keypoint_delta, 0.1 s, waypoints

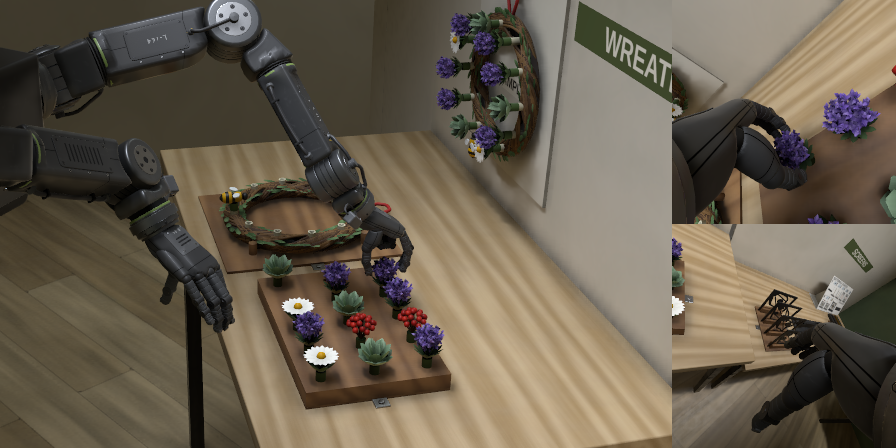R -162 750 1274, -1 100 0, 87 0 -50, 81, tips 13 -10 103, 18 89 104, 3 90 105, -11 90 102, -24 88 86. L 109 901 1684, 0 100 0, -94 0 -35, 46, tips 13 -10 104, 20 -69 106, 5 -68 105, -8 -34 55, -18 -33 50. Base. Camera 957, 1 44 90, 100 -3 0

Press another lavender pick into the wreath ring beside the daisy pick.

R499500499501500501501500501 L500500499504500503496500501t499500500i500501499m500502500l500500500 B500500500
